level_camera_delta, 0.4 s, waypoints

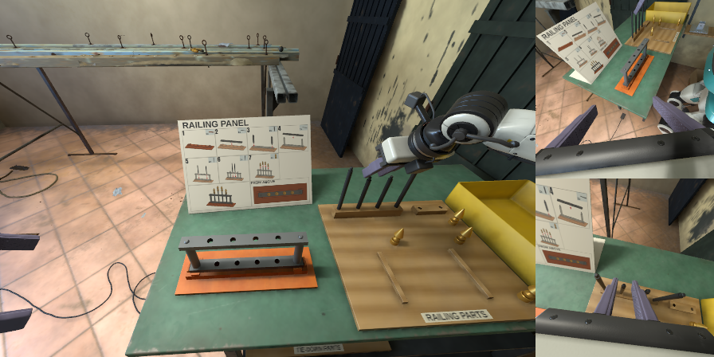R 288 335 447, -7 82 57, 99 0 13, 32. L -353 294 144, 56 71 43, 61 0 -79, 128. Base. Camera 525, 0 63 78, 100 0 0

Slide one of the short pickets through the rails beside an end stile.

R498532511500500500500 L500500500 B500500500
